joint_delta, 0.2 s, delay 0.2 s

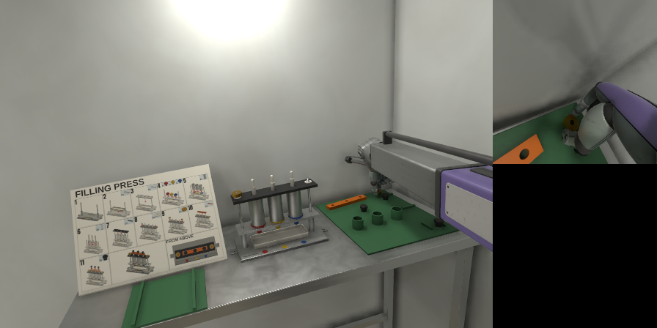R joints 12 85 315 -28 -59 50, 903 -251 886, 0 0 -100, 59 -81 0, 9, tips 15 24 122, 16 63 122, 6 34 82, -8 30 74, -17 31 65. Torso joints 650. Base. Camera 8 356 1366, 95 -12 -29, -16 -98 -14

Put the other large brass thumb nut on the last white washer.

R474533446562513372491t502523493i503482495m501498493r500498494l501499495 B500500500
